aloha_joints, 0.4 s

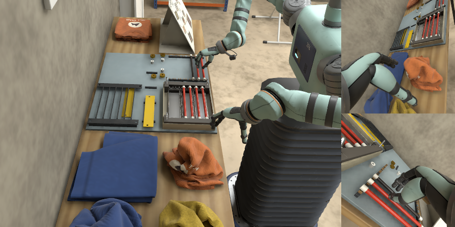R joints 76 88 -120 133 -1 -64 141, 401 -325 62, 28 0 -96, 96 0 28, 13, tips 13 26 104, 20 52 106, 6 52 105. L joints 76 114 -72 127 127 -49 -2, 392 332 261, 0 0 -100, -77 64 0, 81, tips 13 10 103, 18 -89 104, 3 -90 105. Torso joints 263. Base. Camera 600 1022 927, -4 -75 -66, -100 1 5
[1.324, 1.985, -1.265, 2.211, 2.211, -0.848, -0.030, 1.00, 0.013, 0.010, 0.103, 0.018, -0.089, 0.104, 0.003, -0.090, 0.105, 1.325, 1.535, -2.102, 2.317, -0.018, -1.115, 2.463, 0.16, 0.013, 0.026, 0.104, 0.020, 0.052, 0.106, 0.006, 0.052, 0.105, 0.263, 0.000, 0.000, 0.000]

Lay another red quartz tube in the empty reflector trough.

[1.323, 1.981, -1.265, 2.209, 2.210, -0.850, -0.028, 1.00, 0.013, 0.010, 0.103, 0.018, -0.089, 0.104, 0.003, -0.090, 0.105, 1.205, 1.676, -2.099, 2.258, -0.337, -0.989, 2.580, 0.16, 0.013, 0.026, 0.105, 0.020, 0.052, 0.106, 0.006, 0.052, 0.105, 0.263, 0.000, 0.000, 0.000]
